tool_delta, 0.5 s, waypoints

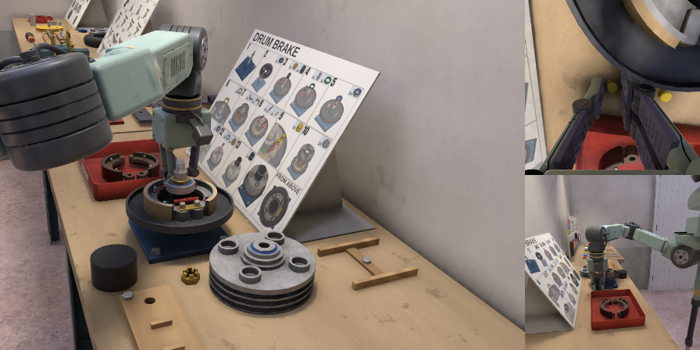R -114 388 825, 0 100 0, -83 0 -56, 19. Base. Camera 410, 3 39 92, 100 -7 0

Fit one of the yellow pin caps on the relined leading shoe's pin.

R500500501500500500490 B500500500
